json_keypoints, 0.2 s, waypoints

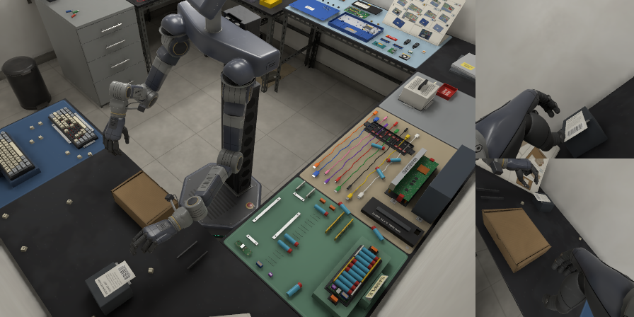R 489 -36 953, -7 1 -100, 86 51 -6, 51, tips 15 14 124, 21 80 125, 4 80 125, -12 81 122, -27 83 109. L 667 404 927, 73 0 -69, -69 0 -73, 33, tips 15 -23 125, 24 -71 125, 6 -71 125, -10 -40 66, -22 -39 59. Base. Camera 815 1048 2075, -44 -49 -75, -77 64 3
{"right": {"points": [496.7, -36.6, 1073.0, 457.8, -53.9, 955.3, 519.3, -17.8, 951.3], "thumb": [14.7, 13.5, 124.3], "index": [21.2, 79.9, 125.3], "middle": [4.0, 80.0, 124.9], "ring": [-12.5, 80.9, 121.8], "little": [-27.3, 83.0, 109.2]}, "left": {"points": [579.8, 404.4, 1009.0, 649.1, 404.4, 907.5, 685.4, 404.2, 946.1], "thumb": [14.5, -22.7, 124.7], "index": [23.7, -70.6, 125.4], "middle": [5.9, -71.0, 125.1], "ring": [-9.8, -40.1, 65.8], "little": [-21.6, -39.4, 59.4]}, "base": [0.0, 0.0, 0.000]}

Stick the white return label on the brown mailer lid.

{"right": {"points": [496.8, -36.6, 1073.0, 457.9, -53.9, 955.2, 519.5, -17.7, 951.3], "thumb": [14.8, 13.2, 124.4], "index": [21.1, 80.4, 126.2], "middle": [4.0, 80.2, 124.9], "ring": [-12.5, 80.8, 121.7], "little": [-27.5, 83.4, 109.1]}, "left": {"points": [581.7, 404.3, 986.6, 653.9, 404.0, 887.2, 689.2, 403.9, 927.0], "thumb": [14.7, -22.4, 124.7], "index": [23.8, -70.8, 125.4], "middle": [5.9, -71.2, 125.1], "ring": [-9.9, -40.1, 66.6], "little": [-21.4, -39.5, 59.5]}}
